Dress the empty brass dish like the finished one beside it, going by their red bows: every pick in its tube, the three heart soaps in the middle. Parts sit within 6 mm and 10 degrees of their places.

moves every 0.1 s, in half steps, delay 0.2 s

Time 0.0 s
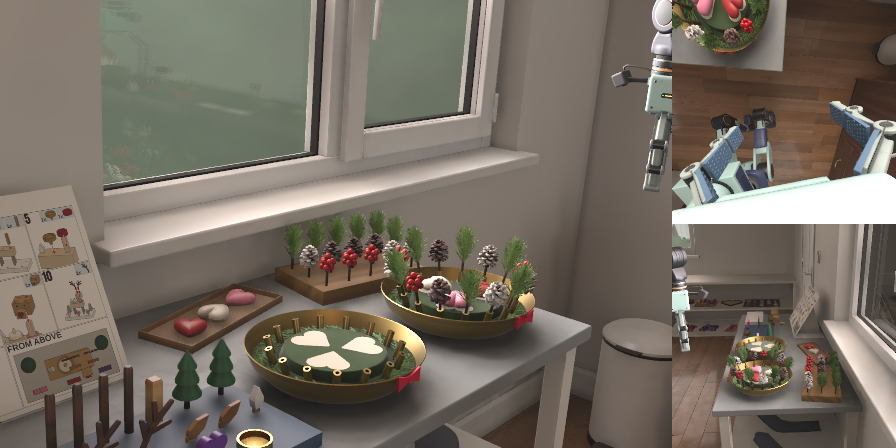C516 R641578609500600500538500592138e675500529

hold
B504499496
B514497486
B528494473
B542491460
B551488451
B556486446
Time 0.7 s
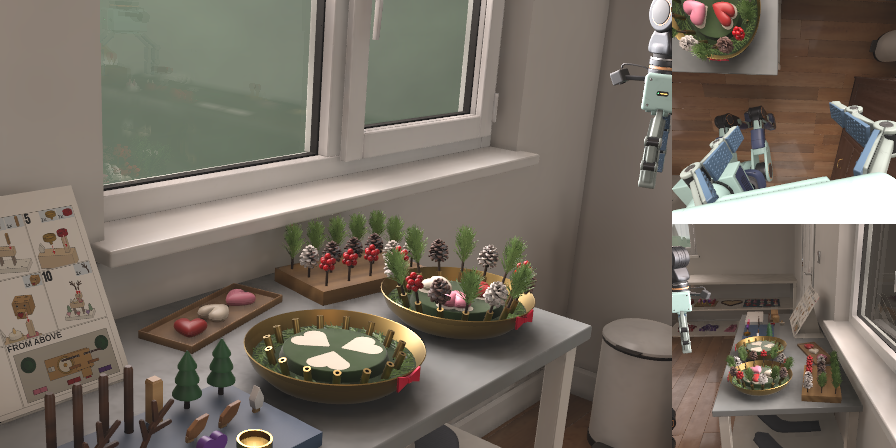C516 R641578616500600500543500590138e672500533

B558486443
B556487445
B552488449
B543490458
B531492469
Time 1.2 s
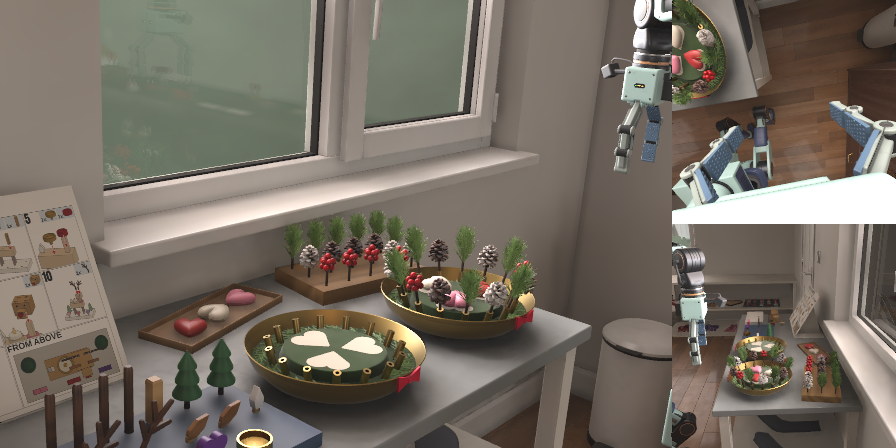C516 R643578642500600500561500579138e657500554

B517496483
hold
hold
hold
hold
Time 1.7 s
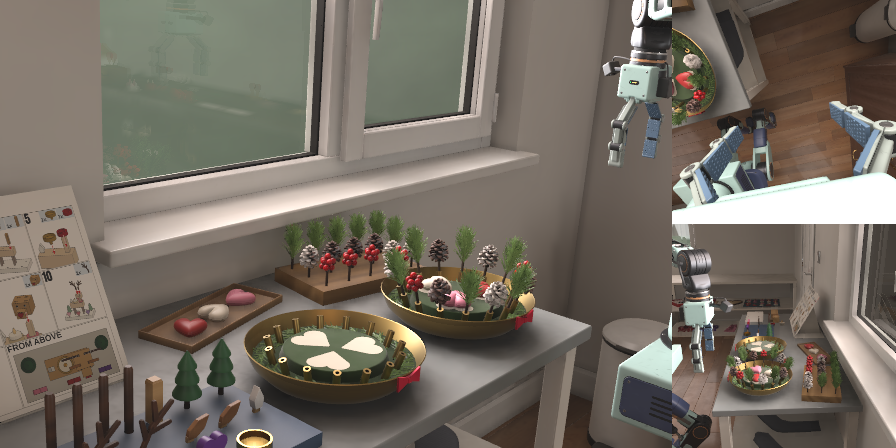C516 R646578652500600500567500574138e651500565

hold
hold
R486488495500498502460
R469478490502496502460
R439488478502492504460
R412508469502490506460
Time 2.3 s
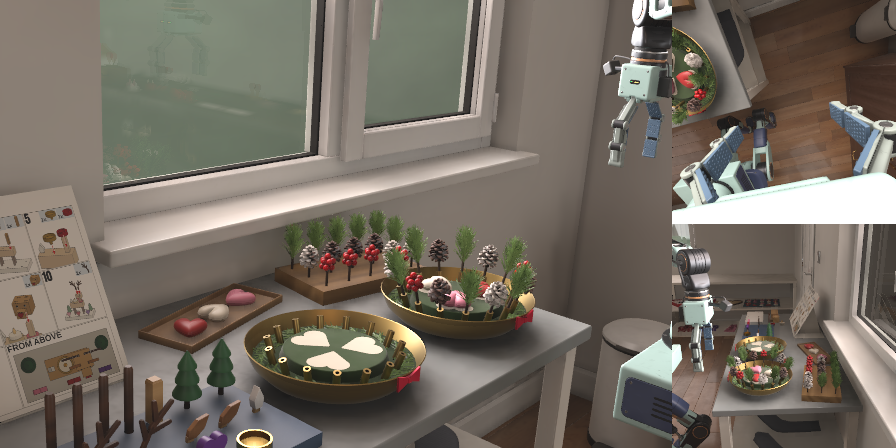C516 R645577651500600500567501575135e651500565

R400522464502488506460
R396524464502488508468
R398524464502488508500
R398524464504488508500
R398524464504488508500
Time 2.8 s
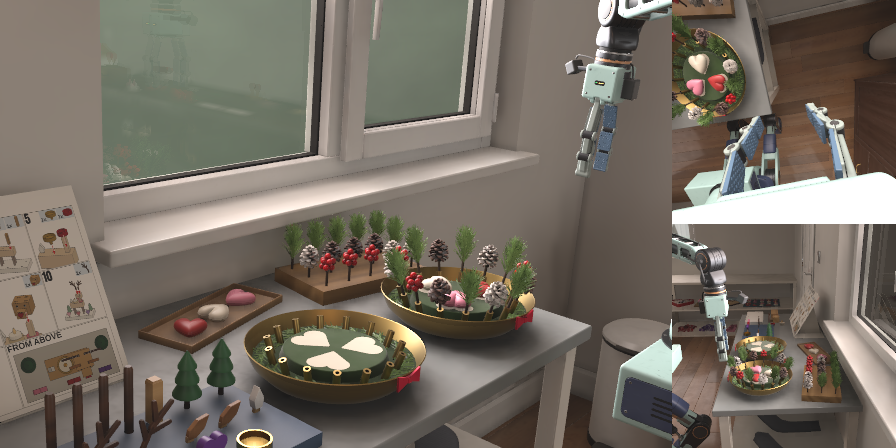C516 R622579644495600501559502580069e646497558

R398524464502488508500
R398526464502488508500
R400526464502488508500
R396526464502488508500
R398524466502490508500
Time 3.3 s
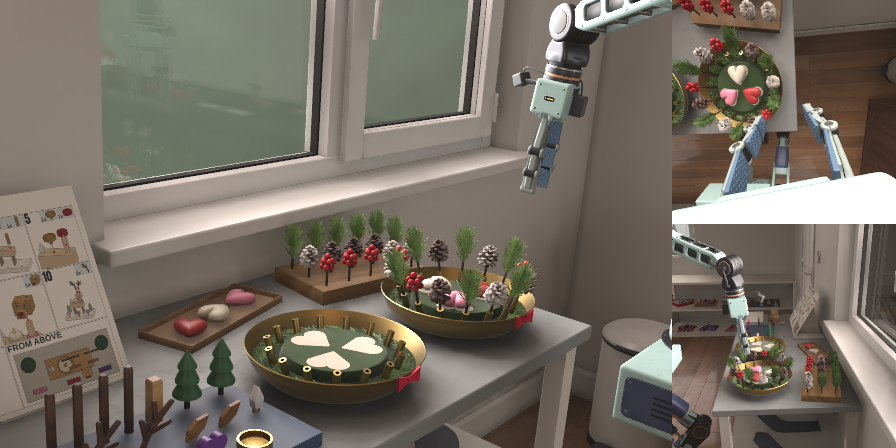C516 R595586634488599503550504587066e641496555

R398524464503488510500e489506517
R398526462503488510500
R402524464502490508500
R400524464502488508500
R398524466504488508500
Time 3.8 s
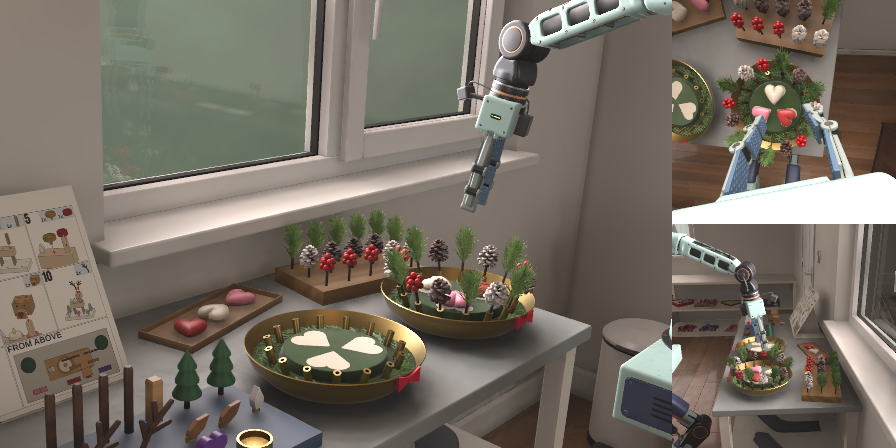C516 R567593624481598503539505592066e636498560

R400526464504488508500
R398526464502488508500
R400524464502490508500
R398526464501490510500
R398526464503488510500
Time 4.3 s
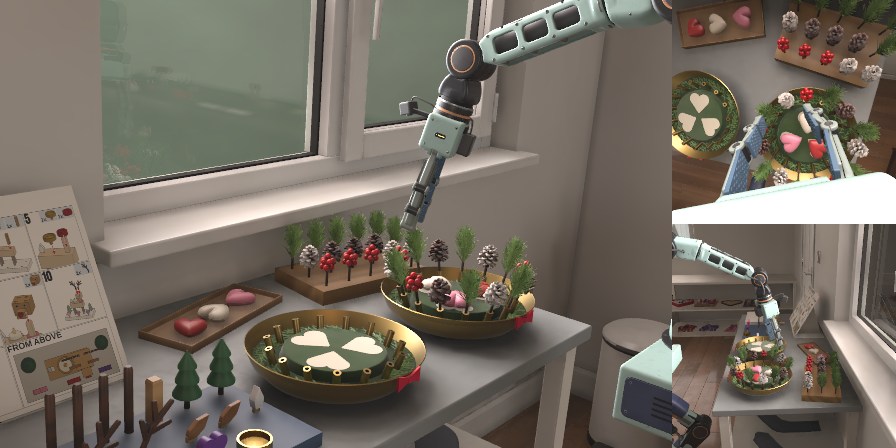C516 R536601613474596502528505596066e624504570

R402524466504488508500
R398524464504488508500
R398526464502488508500
R400526466502488508500e441542519
R400526464503490510500e437546514
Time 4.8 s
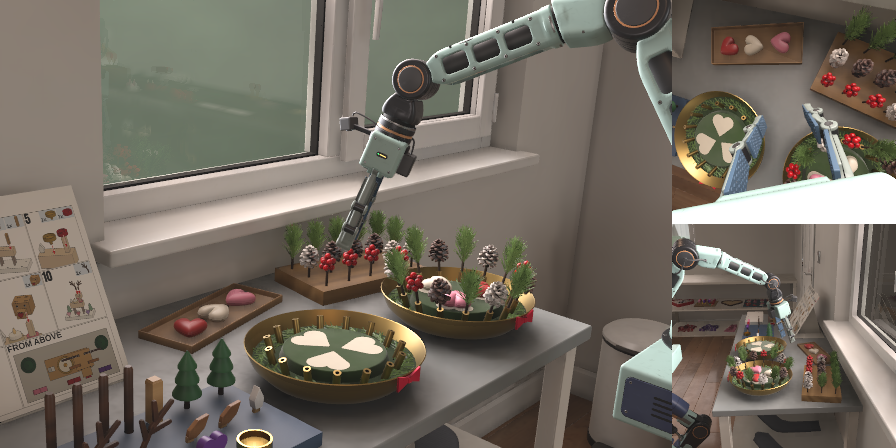C516 R508608603467594501516504599066e607513576

R398526464503490510500
R400524464504488508500
R402526466504488508500
R400528464504488508500
R400532466504490508500
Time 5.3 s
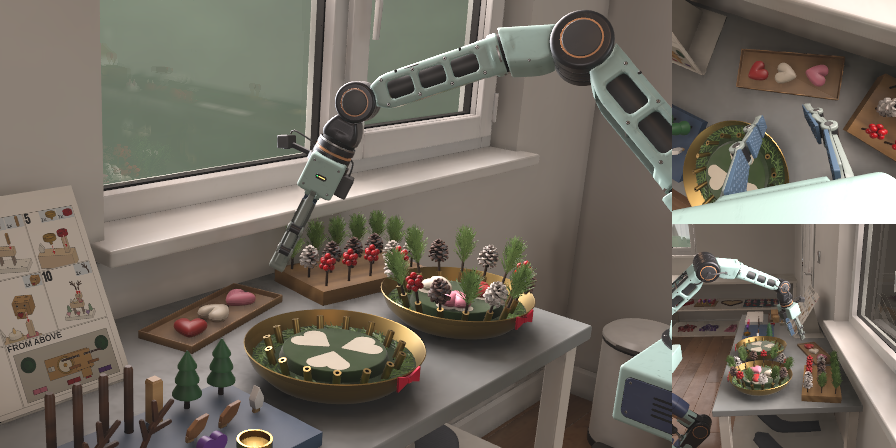C516 R483614595461592500506503600066e593524578

R408542471503490510500
R419554475503490510500
R443554487502492508500
R468544494502494506500
R488522501
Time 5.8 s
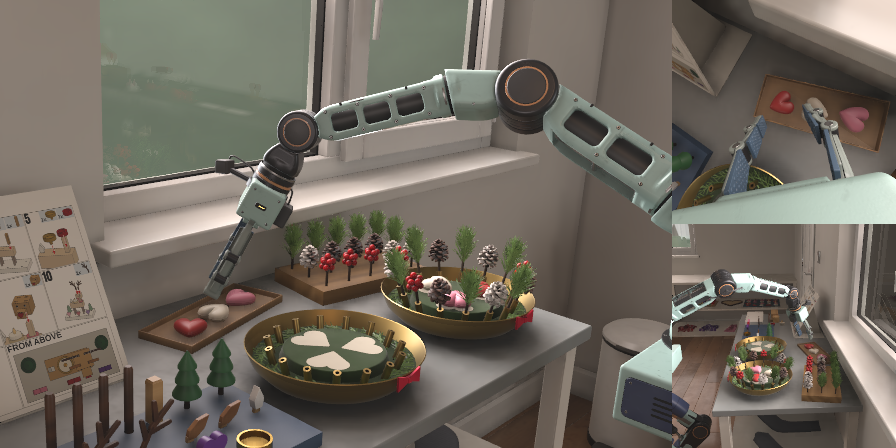C516 R458625586455589497496501600066e574544574

hold
hold
hold
R500500500
hold
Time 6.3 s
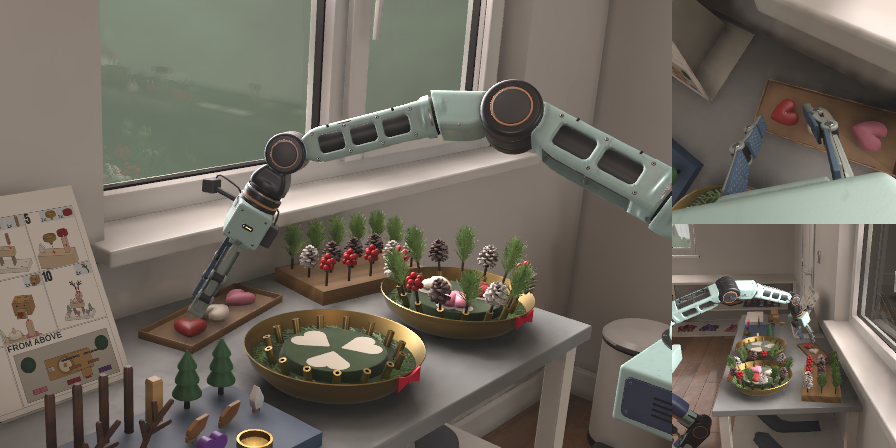C516 R453631585453588497493500600066e571549574

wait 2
R498510498500498500500
R496522496
R492534496
R490540495
R492536498
R494526500
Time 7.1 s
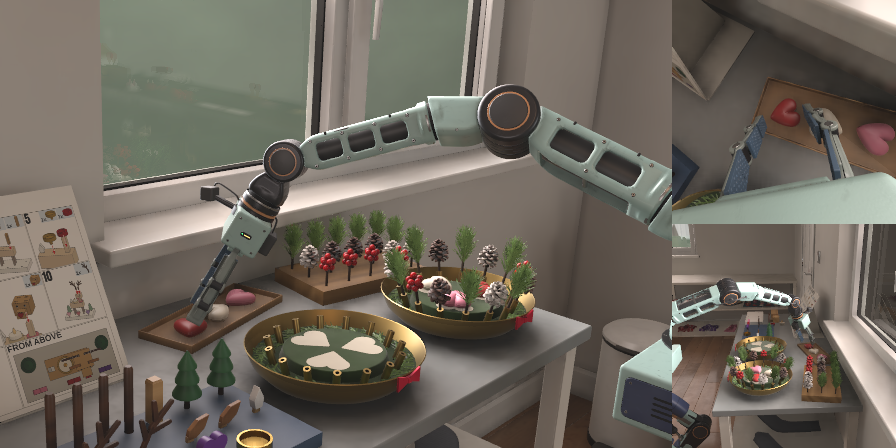C516 R452635584453588496492500600066e569552574

R498512502500500500500
hold
hold
R500498500500500500486
hold
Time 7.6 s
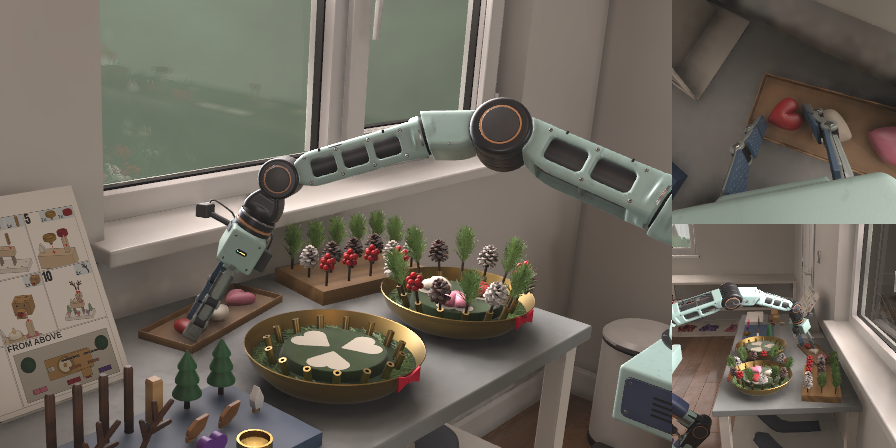C516 R451641584453588496492500600066e568556574

hold
hold
hold
hold
hold
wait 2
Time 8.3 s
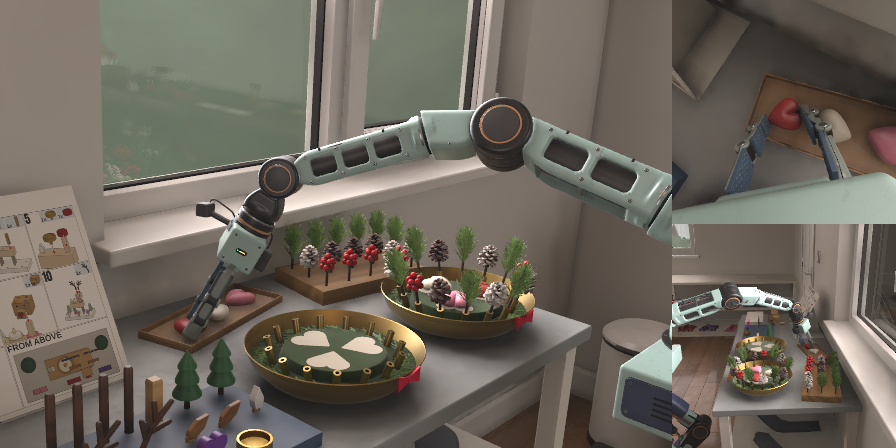C516 R451641584453588496492500600055e568556574

hold
R500482500
R502460498500504500500
R512432493500522500500
R529420484500538500500
R556428471500544498500
R578450462500546498500
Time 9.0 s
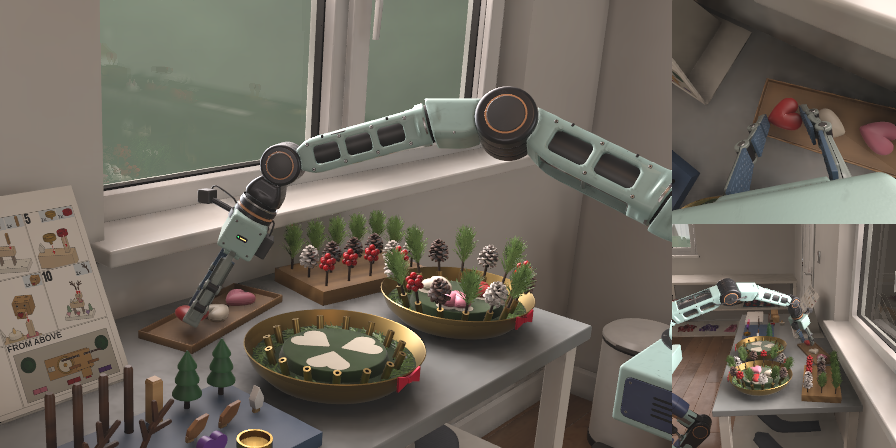C516 R452633583453588499499500600055e569549572

R588474459500548498500e546400427
R595488457500548498500
R597498455498548496500
R597498455498548496500
R595500455500548496500
